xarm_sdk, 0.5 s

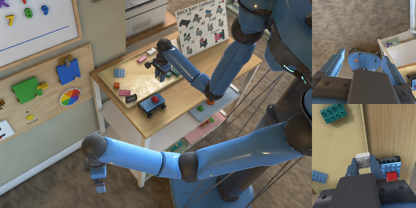R 308 -467 105, 0 -1 -100, -53 85 -1, 31. L 635 110 231, 0 0 -100, 0 -100 0, 94. Base. Camera 568 489 1155, -16 -59 -79, -98 15 8
right.set_servo_cartesian([307.9, -466.8, 104.6, -179.7, -0.3, -147.9])
right.set_gripper_position(276)
left.set_servo_cartesian([635.1, 110.5, 231.0, -180.0, 0.0, 0.0])
left.set_gripper_position(850)
base.move(0.0, 0.0, 0.0)

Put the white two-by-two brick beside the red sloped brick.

right.set_servo_cartesian([368.8, -351.3, 114.9, -180.1, 0.0, -149.3])
right.set_gripper_position(0)
left.set_servo_cartesian([635.2, 110.5, 230.9, -180.0, 0.0, 0.0])
base.move(-0.1, -0.1, 0.0)
